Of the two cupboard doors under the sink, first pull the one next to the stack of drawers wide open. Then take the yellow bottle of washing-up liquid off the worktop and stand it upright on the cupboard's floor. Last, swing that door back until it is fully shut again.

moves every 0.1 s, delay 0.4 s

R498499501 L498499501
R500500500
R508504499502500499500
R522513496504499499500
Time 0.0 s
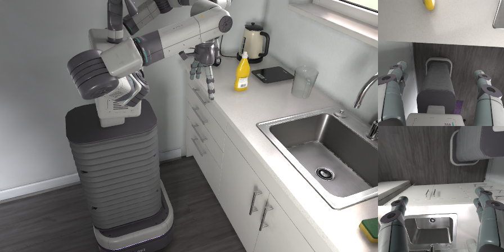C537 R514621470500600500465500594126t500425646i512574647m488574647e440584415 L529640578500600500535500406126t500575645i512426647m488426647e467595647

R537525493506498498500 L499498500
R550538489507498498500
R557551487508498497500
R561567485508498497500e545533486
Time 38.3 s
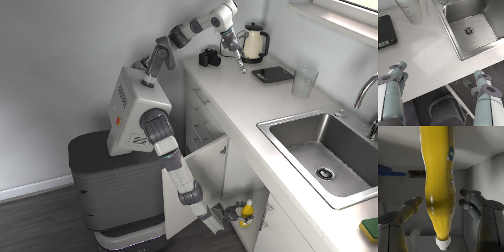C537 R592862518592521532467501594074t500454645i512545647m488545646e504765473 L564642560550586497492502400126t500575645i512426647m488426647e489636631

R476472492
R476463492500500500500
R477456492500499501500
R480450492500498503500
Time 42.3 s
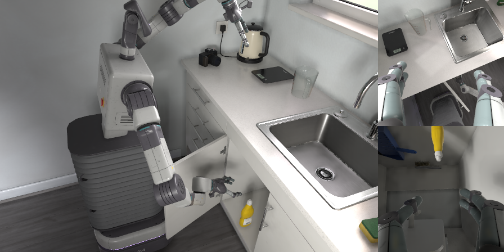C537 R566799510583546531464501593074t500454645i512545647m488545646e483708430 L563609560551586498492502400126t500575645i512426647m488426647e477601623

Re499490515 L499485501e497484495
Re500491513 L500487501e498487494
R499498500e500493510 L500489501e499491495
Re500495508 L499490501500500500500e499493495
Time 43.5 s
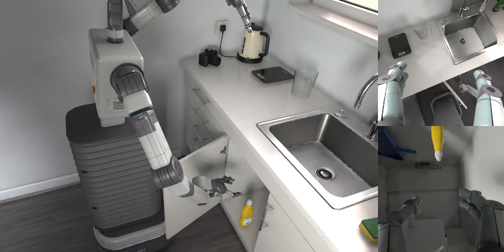C537 R566799510583546532464501593074t500454645i512545647m488545646e482700442 L564597560550586498492502400126t500575645i512426647m488426647e473587620

R495464502500499503500t500506500i500495500m500495500
R493453504500499504500m500495500
R491448507500499504500t500505500i500495500m500495500
R489445511499499504500t500505500i500495500m500495500e503474474
R488444514498500505500t500505500i500495500m500495500e508473479 L499498501
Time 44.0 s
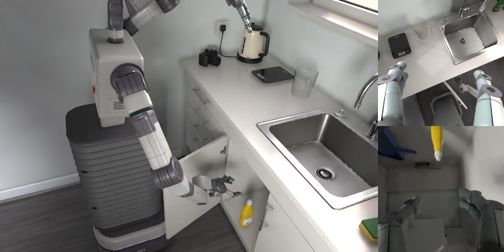C537 R565794510582547532464500593072t500455645i512544647m488544646e480697436 L564597560550586498492502400126t500575645i512426647m488426647e473587620

R486444518497500505500t500505500i500495500m500495500e509476484 L499498501
R484446521497500506500t500505500i500495500m500495500e510480489
R481450525496500506500t500505500i500495500m500495500
R478453528495500506500t500505500i500495500m500495500
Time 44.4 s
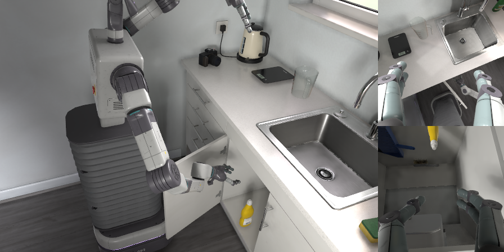C537 R561773513578553532463499593060t500462645i512538647m488538646e481686425 L564597560550586498492502400126t500575645i512426647m488426647e473587620

R475458531493500506500t500505500i500494500m500495500
R472462534492501507500t500505500i500494500m500495500
R466468537490501508500t500505500i500494500m500495500
R462475538489501508500t500505500i500494500m500495500
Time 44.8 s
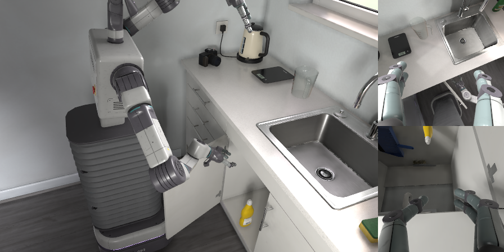C537 R554752522573562529463500593048t500467645i512533647m488532647e485680422 L564597560550586498492502400126t500575645i512426647m488426647e473587620

R458487537488501508500t500504500i500494500m500495500e511534547
R456498534487501508500t500504500i500494500m500495500e508534552
R454511528486501508500t500504500i500494499m500495500e501532551
R455522520487501508500t500504500i500494499m500495500e494527543
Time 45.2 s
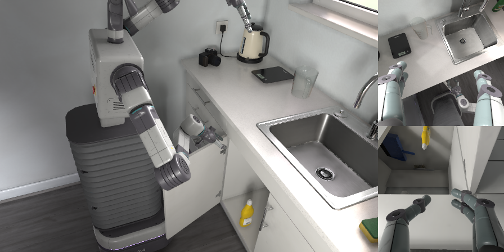C537 R542738536566572521463507593036t500473645i512526647m488527647e489688433 L564596560550586498492502400126t500575645i512426647m488426647e473587620

R457531510488501508500t500504500i500494500m500495500e489521532
R462535501489501508500t500504500m500495500e487515520
R472535493491501506500t500504500i500496500m500495500e489509508
R481531488494500505500t500504500i500495500m500495500
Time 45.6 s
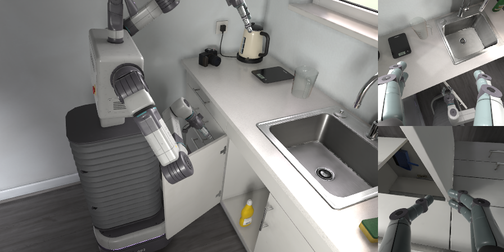C537 R523740548557582506462520590025t500478645i512519647m488521647e489701452 L564597560550586498492502400126t500575645i512426647m488426647e473587620

R492523483496500504500t500504500i500495500m500495500
R500516481497500502500t500504500m500495500
R502507487t500504500i500498500
R501501495t500505498i500495498m500496498
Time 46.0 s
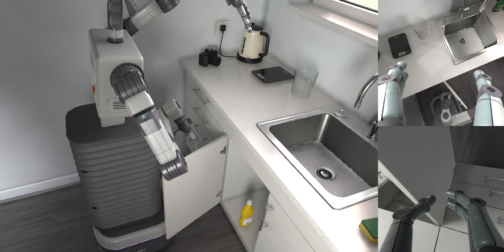C537 R509755548549587493461529587015t500483645i512514647m488515647e485706457 L564596560551586498492502400126t500575645i512426647m488426647e473587620

Rt500501500i500499500m500499500
Rt500503499i500497499m500497499
R500499500t500508497i500494498m500494498
R504499494t500500501i500502501m500501501
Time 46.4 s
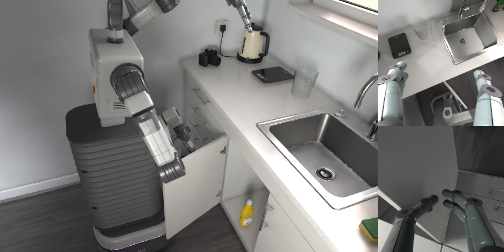C537 R509761541547588490460531586006t500488645i512510647m488510647e484705453 L564596560550586498492502400126t500575645i512426647m488426647e473587620

R509498488
R512498484
R513499483i500502500
R515499480500501498500t500497501
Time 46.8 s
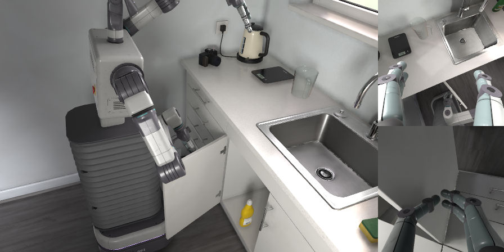C537 R509761541547588490460531586000t500493643i512505645m488506645e484704452 L564596560550586498492502400126t500575645i512426647m488426647e473587620

R517499479500501497500
R521499478499501497500t500499500
R525499477499500496500
R531498476499500495500
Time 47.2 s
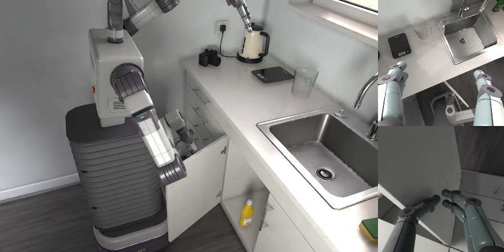C537 R514761534547588490460531586003t500490645i512510647m488510647e485700445 L564596560551586498492502400126t500575645i512426647m488426647e473587620

R536498476499500495500
R541498479500500495500
R542499483500500495500
R539499488499500495500e511490497
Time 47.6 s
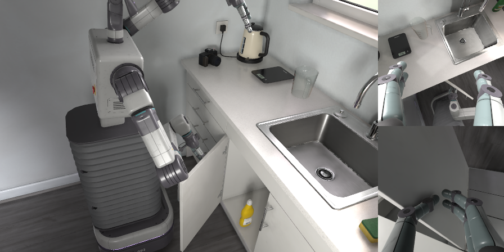C537 R524761525551585489462534586004t500489645i512510646m488510647e487694438 L564596560551586498492502400126t500575645i512426647m488426647e473587620

R535498492499500496500
R532498496500499496500
R529498498500499496500
R526498500500499496500
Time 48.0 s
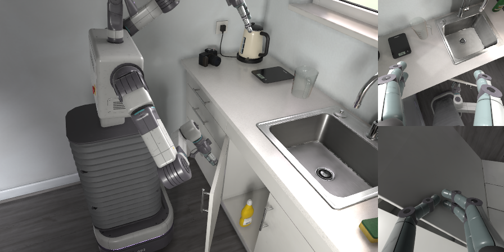C537 R542761517557581488465537586004t500489645i512510646m488510647e490689434 L564596560550586498492502400126t500575645i512426647m488426647e473587620

R523498502500499497500
R520499503500499498500
R516498503500499498500
R513498503500499498500
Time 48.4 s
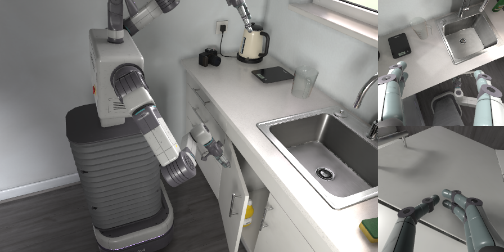C537 R555761515562578488467540585004t500489645i512510646m488510647e493687435 L564596560550586498492502400126t500575645i512426647m488426647e473587620

R510498503
R497497499499500499500
R483495494t500497500i500503500m500503500
R472495490500500499500t500492500i500509500m500509500
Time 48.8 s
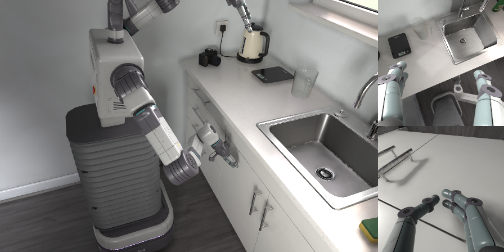C537 R564761516564576489467541585004t500489645i512510646m488510647e495688437 L564596560550586498492502400126t500575645i512426647m488426647e473587620

R468494489t500486500i500514500m500514500
R465494487t500483500i500517500m500517500
R464494487t500482500i500519500m500519500e491490483
R465494488t500485500i500516500m500516500
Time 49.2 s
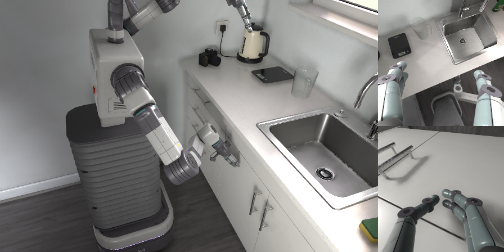C537 R561760514565575488467542585007t500487645i512511646m488511647e493687435 L564596560550586498492502400126t500575645i512426647m488426647e473587620

R470494490t500490500
R482496494
R493498498
hold
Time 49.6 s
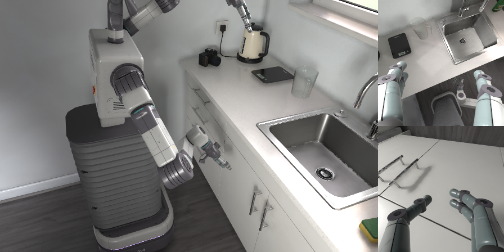C537 R547758509565575489467542585045t500468646i512530646m488530647e488683427 L564596560551586498492502400126t500575645i512426647m488426647e473587620

hold
hold
hold
hold
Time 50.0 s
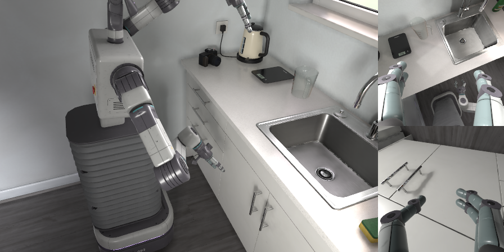C537 R541757507565575489467542585059t500461645i512537646m488537647e487682425 L564596560551586498492502400126t500575645i512426647m488426647e473587620

hold
hold
hold
hold
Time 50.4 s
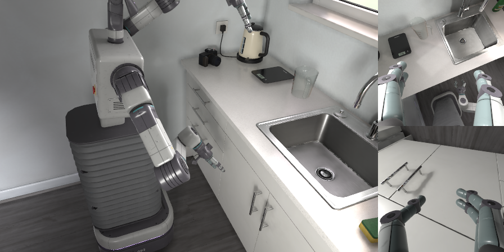C537 R541757507565575489467542585059t500461645i512537646m488537647e487682425 L564596560550586498492502400126t500575645i512426647m488426647e473587620

hold
hold
hold
hold
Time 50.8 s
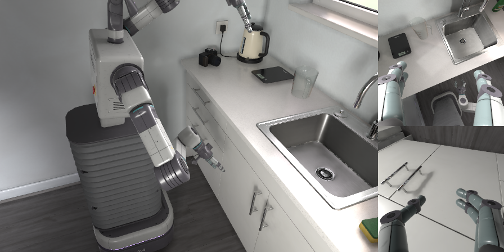C537 R541757507565575489467542585059t500461645i512537646m488537647e487682425 L564596560550586498492502400126t500575645i512426647m488426647e473587620

done
